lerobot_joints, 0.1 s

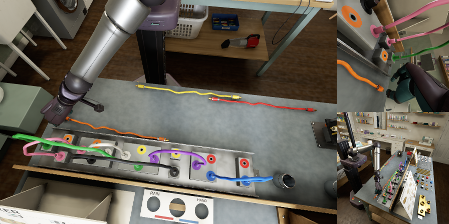R joints -23 71 -49 97 6 -2 14, 567 -242 923, -20 -55 -81, 94 -35 1, 13, tips 15 28 125, 15 67 126, 7 43 74, -10 40 66, -22 39 59. Torso joints 803. Base. Camera 751 219 1506, -41 -5 -91, -13 99 1
{"j1.pos": -22.8, "j2.pos": 71.4, "j3.pos": -49.0, "j4.pos": 97.3, "j5.pos": 5.9, "j6.pos": -2.3, "j7.pos": 14.4, "grip.pos": 13, "thumb_x.pos": 14.6, "thumb_y.pos": 27.7, "thumb_z.pos": 124.8, "index_x.pos": 15.3, "index_y.pos": 66.9, "index_z.pos": 125.8, "middle_x.pos": 6.6, "middle_y.pos": 43.5, "middle_z.pos": 73.9, "ring_x.pos": -9.9, "ring_y.pos": 40.2, "ring_z.pos": 65.7, "little_x.pos": -21.6, "little_y.pos": 39.2, "little_z.pos": 59.1, "t1.pos": 803.4, "forward.pos": 0.0, "left.pos": 0.0, "turn_left.pos": 0.0}

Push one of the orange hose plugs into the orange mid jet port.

{"j1.pos": -27.2, "j2.pos": 76.2, "j3.pos": -52.8, "j4.pos": 102.7, "j5.pos": 2.5, "j6.pos": -15.8, "j7.pos": 10.1, "grip.pos": 13, "thumb_x.pos": 14.9, "thumb_y.pos": 27.8, "thumb_z.pos": 125.0, "index_x.pos": 15.2, "index_y.pos": 66.7, "index_z.pos": 125.8, "middle_x.pos": 6.5, "middle_y.pos": 43.5, "middle_z.pos": 74.0, "ring_x.pos": -9.9, "ring_y.pos": 40.1, "ring_z.pos": 65.7, "little_x.pos": -21.0, "little_y.pos": 39.6, "little_z.pos": 58.5, "t1.pos": 803.4, "forward.pos": 0.0, "left.pos": 0.2, "turn_left.pos": 0.0}
